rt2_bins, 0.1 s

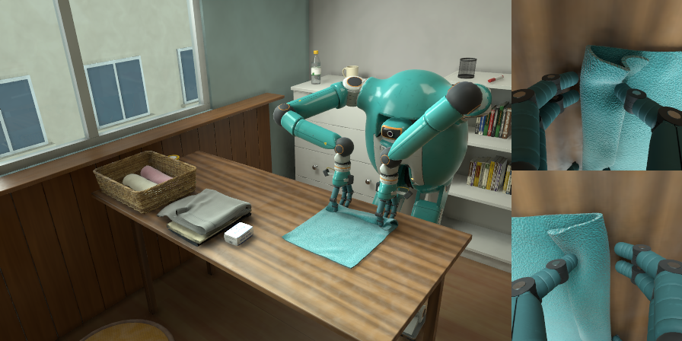R 387 -98 778, 7 0 -100, -100 1 -7, 42, tips 0 -30 145, 12 28 146, -12 29 146. L 389 85 780, 5 0 -100, 100 0 5, 40, tips 0 29 145, 12 -28 147, -12 -27 147. Base. Camera 1623 624 1557, -67 -62 -40, -66 75 -6

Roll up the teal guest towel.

0 128 128 128 128 128 128 181 128 124 128 128 126 128 128 127 128 128 128 128 128 128 128 189 128 127 128 128 130 128 128 130 128 128 128 128
